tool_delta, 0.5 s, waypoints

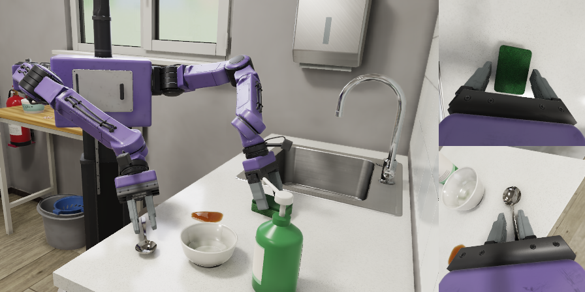R -146 409 713, 31 68 -67, -95 17 -27, 27. L 161 402 871, 34 91 -24, -59 1 -81, 83. Camera 1348, 2 29 96, 100 -5 0

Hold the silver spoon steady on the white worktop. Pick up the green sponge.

R496501504500500500500 L497500509500500500500
